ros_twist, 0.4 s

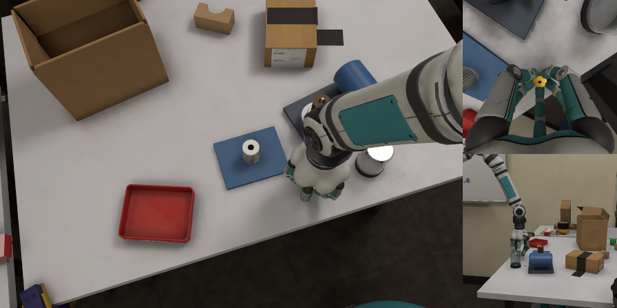R 573 76 33, 0 0 -100, -96 27 0, 19, tips 0 -18 147, 17 -6 147, 9 14 147, -10 14 146, -17 -6 146. Camera 386 280 791, 38 -10 -92, -39 -92 -6

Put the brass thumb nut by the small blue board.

twist: {linear: {x: 0.000, y: -0.001, z: -0.034}, angular: {x: 0.00, y: 0.00, z: 0.00}}
gripper: {position: 0.005}
thumb: {thumb_x: 0.000, thumb_y: -0.012, thumb_z: 0.006}
index: {index_x: 0.016, index_y: -0.006, index_z: 0.010}
middle: {middle_x: 0.010, middle_y: 0.014, middle_z: 0.012}
ring: {ring_x: -0.010, ring_y: 0.014, ring_z: 0.011}
little: {little_x: -0.017, little_y: -0.006, little_z: 0.010}
